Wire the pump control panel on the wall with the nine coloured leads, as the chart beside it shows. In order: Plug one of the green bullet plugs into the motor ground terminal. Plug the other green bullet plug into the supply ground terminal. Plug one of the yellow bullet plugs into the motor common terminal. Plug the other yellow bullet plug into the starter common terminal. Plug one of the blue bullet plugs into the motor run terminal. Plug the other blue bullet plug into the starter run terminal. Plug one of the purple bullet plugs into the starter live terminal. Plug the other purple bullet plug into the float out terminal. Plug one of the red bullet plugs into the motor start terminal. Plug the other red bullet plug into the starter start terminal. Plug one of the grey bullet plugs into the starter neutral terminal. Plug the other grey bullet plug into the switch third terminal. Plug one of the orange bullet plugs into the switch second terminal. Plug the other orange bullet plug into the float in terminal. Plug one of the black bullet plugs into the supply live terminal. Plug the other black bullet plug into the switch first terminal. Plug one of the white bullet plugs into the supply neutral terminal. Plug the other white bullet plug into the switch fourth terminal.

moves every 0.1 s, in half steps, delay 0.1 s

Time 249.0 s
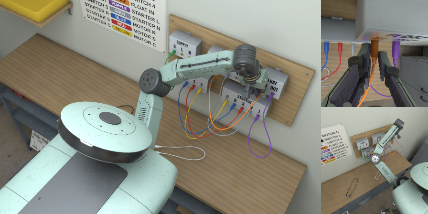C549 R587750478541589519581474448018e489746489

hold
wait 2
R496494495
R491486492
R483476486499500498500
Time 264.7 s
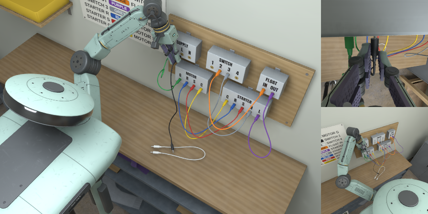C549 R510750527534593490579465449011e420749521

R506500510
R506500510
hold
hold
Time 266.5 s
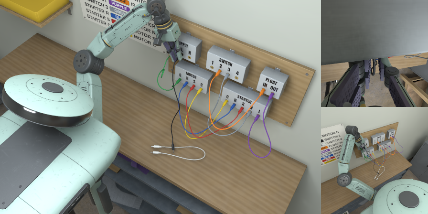C549 R512749530533594489579466448011e423749520

hold
hold
R503502503
R500502500
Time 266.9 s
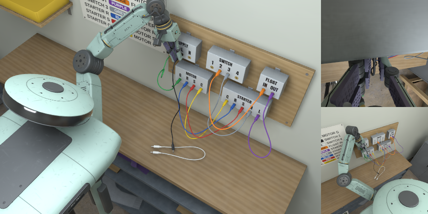C549 R512749530534594489579466449011e422749520

R499502498502498499500
R497502497500498500510
R497502497500500500508
hold
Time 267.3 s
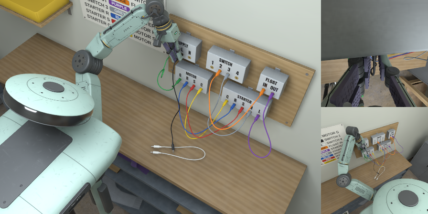C549 R511750530535593490579466449017e421749521

R500500500
hold
hold
R496492498499500498500
R492484496497500497500
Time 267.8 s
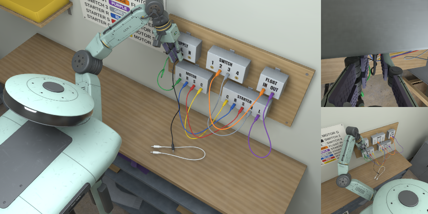C549 R511749529535593490579465449019e421749520

R481472490495500494500
R475466479494500492500
R465470459495500494500
R460478434e457494489
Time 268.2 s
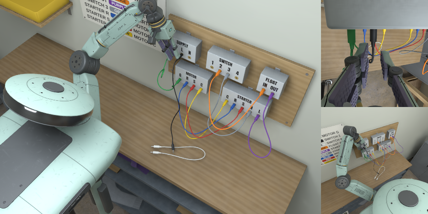C549 R506743524539591487577459450019e417749520

R458486413500502500500e452492486
R459496399503504503523e459492485
R465516396512514505500e470496489
R473534400521528509500e485498494
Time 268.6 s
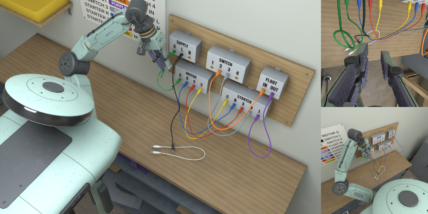C549 R497742504538592489575463445026e408747517

R477554404529544512500e503502503
R482570410535556517500e519506510
R487578422535560517500e533508514
R492582431534564519500e543508514
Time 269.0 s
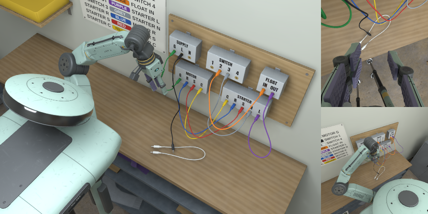C549 R493756485526597501551487415042e410748518

R499586449532564520500
R507586465529562522500
R512590477528562524500
R514588483523560525500
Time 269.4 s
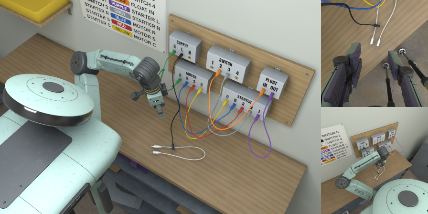C549 R494775476514598515507514401042e423751522

R513590484522562526500
R516590484520562527500e565512506
R517590486520560530500e550486492
R515586490520556530500e552484487
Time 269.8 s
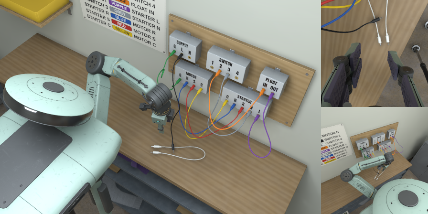C549 R497795473502596527458525413042e436753523

R517586499517550530500e563502494
R521586506516546528500
R523584512516542528500
R524582513517540530500
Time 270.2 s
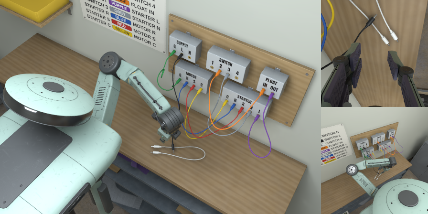C549 R502814474492591540425521437042e451755521

R524576513516536528500
R522572513512532527500
R516554510510524521500e547516487
R511536507506516513500
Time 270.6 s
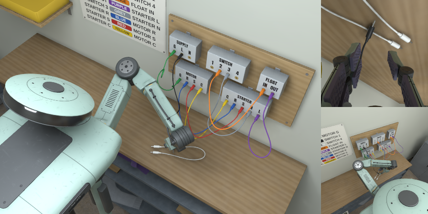C549 R506829477485584551410509458042e465761518

R505514503502508506500
hold
hold
hold
R496504498496506498479
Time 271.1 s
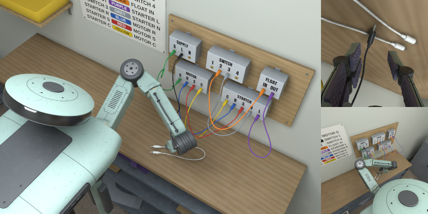C549 R507831477484583553408507462042e466761518

R493512501492516499500
R493520511486528499500
R497526521483538499500
R500532528485538497500
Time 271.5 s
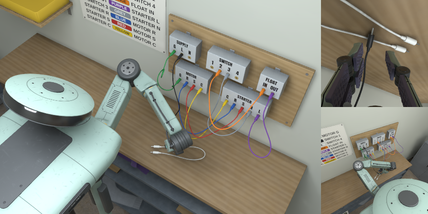C549 R506834479493587548403505476027e457766523

R504534530487532497500
R505532527492520499500
R504526520496508498500
R503518510
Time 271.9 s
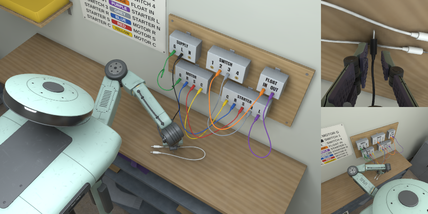C549 R506841485503591541400505495021e447772528

R501510504
hold
hold
R500500500
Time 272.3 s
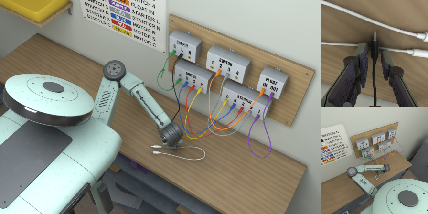C549 R507843486503591541400506495021e446773528

hold
R500500500500500500479
hold
hold
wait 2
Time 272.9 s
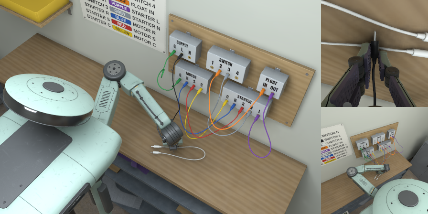C549 R507843486503591541400506495011e446773528

hold
hold
hold
R498492491
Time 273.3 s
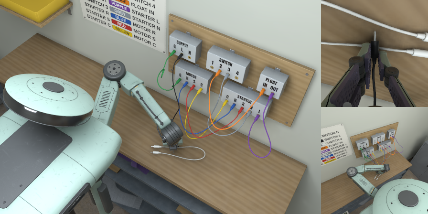C549 R507843486503591541400506495010e446773528

R496480477500496500500e515484496
R493460461496488495500e521478490
R493442448491476492500e522476489
R495428441484462490500e519474489
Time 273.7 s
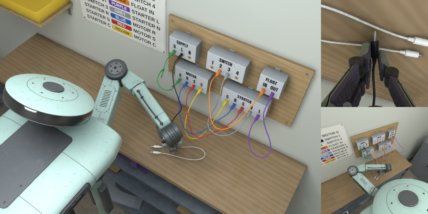C549 R505835478503592539401509486010e450769526

R497418440478448487500e514470488
R499414449479440484500
R502414459479436481500
R503416469479432481500
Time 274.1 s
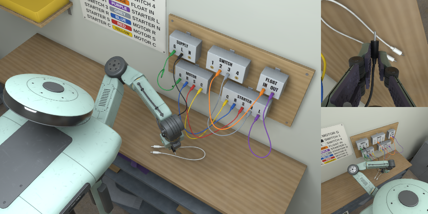C549 R505817467502597525417515446010e450762524

R503420476479432481500e469460492
R505420481479430481500e463458490
R504420483479430484500e463460490
R505418491480430485500e458460488
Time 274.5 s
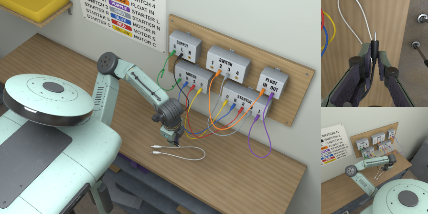C549 R506799462506599512458513410010e443753522

R507416496480430485500e461464488
R511410504480430485500e478484495
R515410508480432485500e479486494
R516410513478432487500e484486493
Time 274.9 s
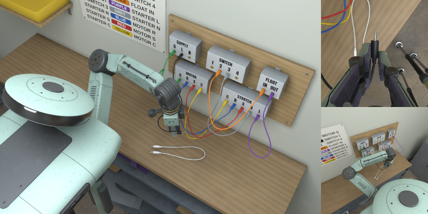C549 R508780462513599501509500400010e437748520

R517408517478432490500e489486493
R523404528474432491500
R531402540470434489500e489488493
R537402553468436487500e500500500
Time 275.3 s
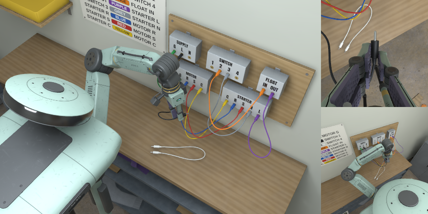C549 R513759468523597491555480419010e434744518

R542412562468444490500e500496497
R545434569475460492500
R549454577484474493500
R551482580493486495500
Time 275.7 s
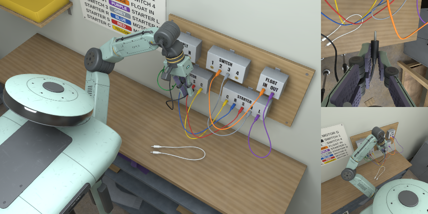C549 R522744482533593481575463446010e436744518

R551504580e525508502
R548520572503500500500e525508502
R543526563506500500500
R538524557508500501500
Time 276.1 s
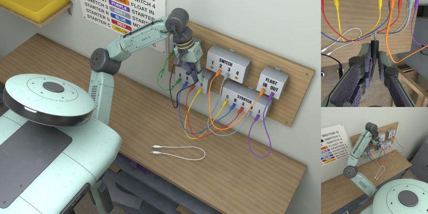C549 R532746498533593482577463448010e441745518

R531520547507500502500
R521514532505500503500
R514508520
hold
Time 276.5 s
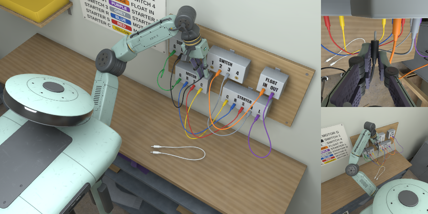C549 R537749505531594485577466446010e446746518

hold
hold
R503502500505496496500
R507504505511490491500
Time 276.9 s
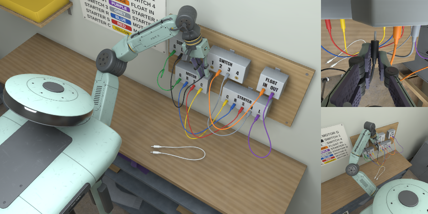C549 R537749505532594487577466447010e445746518

R508502509512488493500
R508500509
R508500509502498499500
R506500508e499496498
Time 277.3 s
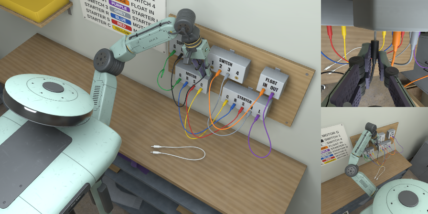C549 R539750507536593493579466449010e444746518

R505500509e500496497
R505500509e503498497
R506500510
hold
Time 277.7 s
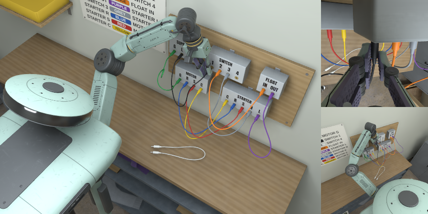C549 R540750509536593493579466449010e444745517

hold
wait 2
R504500505
R506500508
R506500510
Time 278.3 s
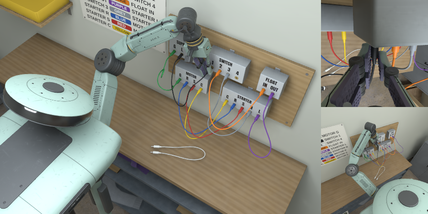C549 R540750509536593493579466449010e445745517

R509500514
R510500515
R511500517
R510500515
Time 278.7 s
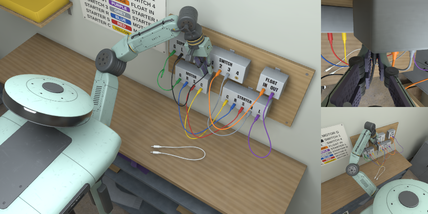C549 R541750510535593493579466449010e446745517

R510500515
R509500514
R506500510
R505500509
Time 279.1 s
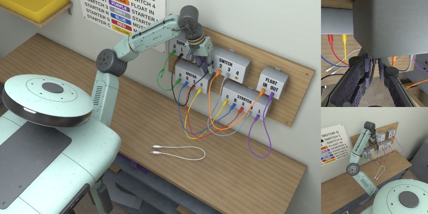C549 R541750510535593492579466449010e446746517

R504500505
hold
hold
R500500503
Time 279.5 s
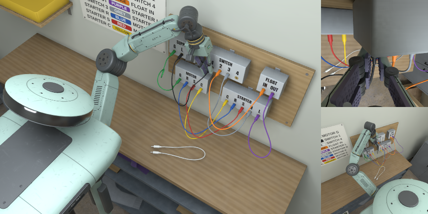C549 R541750510536593493579466449010e446746517

R499500498
hold
R497500497500500500510
R497500497500500500509
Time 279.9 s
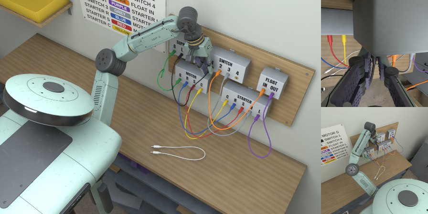C549 R541750510537593494579465449011e445746517

hold
hold
hold
hold
R496492498499500498500
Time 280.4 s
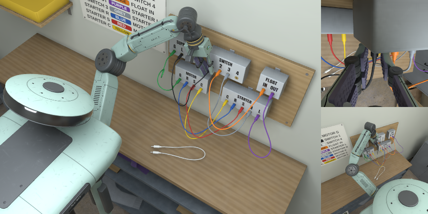C549 R541750510537593494579465449020e445746517

R489482496497500497500
R480472488495500494500
R471466478494502492500e472492500
R458470457494502492500e460492502
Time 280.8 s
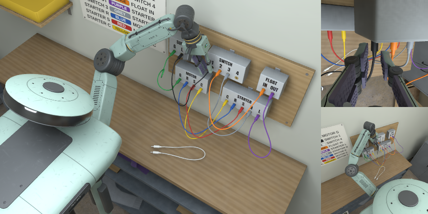C549 R538746508540591491578461450020e441745518

R446476436495500494500e453496503
R435486419496502498500e450498503
R428496414498506501523e453500503
R427510420505520503500e463506505
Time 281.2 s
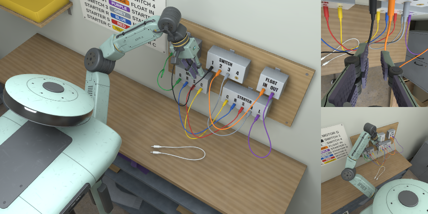C549 R525741494543590488576457450020e430744518

R432524434514534507500
R438538448522548510500
R444548458529560512500
R445552463529568512500
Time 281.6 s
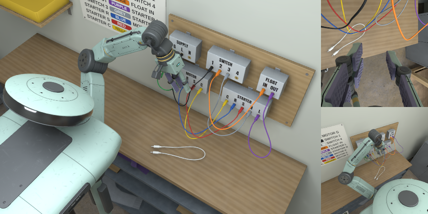C549 R511747480536593489560469426043e428748521

R446552467527570514500e516526513
R450552469527570514500e497510505
R456552472526570512500e494506502
R465552480522570510500e491510505
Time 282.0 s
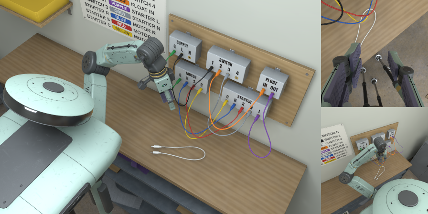C549 R500758473523597495517491402042e428752522

R474554488518572509500e487512506
R479552494516570507500e488514507
R482550494514570507500e490514506
R483550496514570507500e485512504
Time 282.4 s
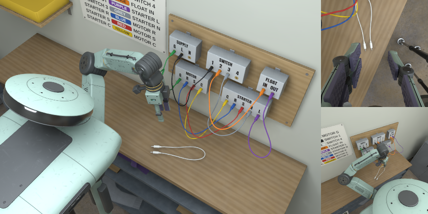C549 R494770471516599499465504406043e426755524

R483550496511572507500e488514505
R482550494511570507500e490516506
R482552494509570508500e488512505
R483552496509572508500e491514505
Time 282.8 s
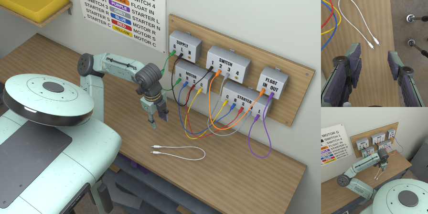C549 R491781469511599500422508438043e423758525

R485550497506572508500e491514505
R487550500506572508500e490512503
R491550502504570507500e494514505
R495550504504572507500e492516506
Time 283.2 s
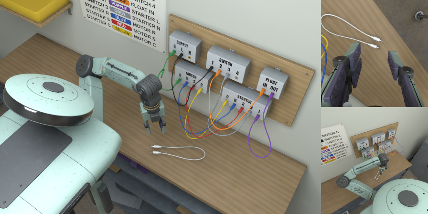C549 R488792469505600501401505487043e421761526

R498550507502572506500e493514504
R497550505501572507500e494514505
R495550507501570507500e493512504
R495550507498572507500e491508502
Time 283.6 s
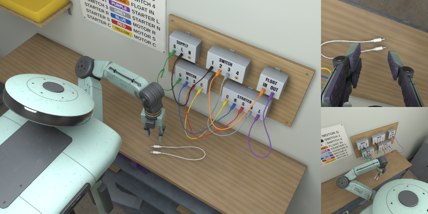C549 R487803470500600501408499540043e420764527

R497550505498572507500e497516505
R498548507497572505500e502518506
R501550507497572505500e504522507
R505554512497572505500e511532509
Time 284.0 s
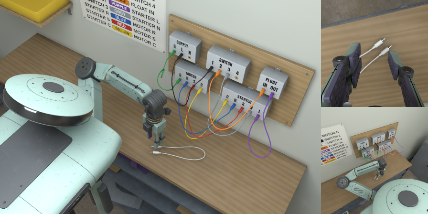C549 R486814472495600500442497582043e420768528

R510554515495570504500e508524506
R517554520495568504500e509526508
R519552523497564503500e516540510
R518542519498550501500e513540510
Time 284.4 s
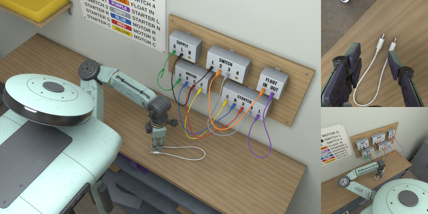C549 R489826475491600501491499600043e423776530

R514526514498532501500
R506510508500516500500
hold
R500500500
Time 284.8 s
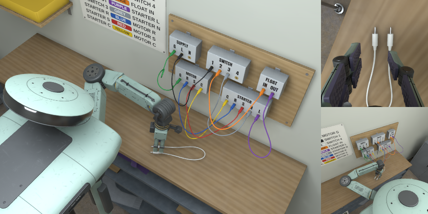C549 R491831478491600501512500599043e425779531

hold
R500502500500500500479
R496512495
R494528492
